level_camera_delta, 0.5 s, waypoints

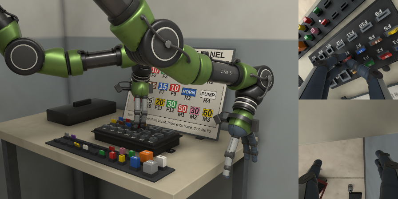R 239 371 844, 0 100 0, 66 0 75, 126, tips 0 -75 146, 12 74 147, -12 74 147. L -39 313 1045, -5 97 -22, -18 21 96, 0, tips 0 5 142, 12 -12 147, -12 -3 144. Base. Camera 376, 0 22 98, 100 1 0

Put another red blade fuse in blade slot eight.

R500500500500500500500 L499498500500500500505t500506502i500498500m500493501 B500500500
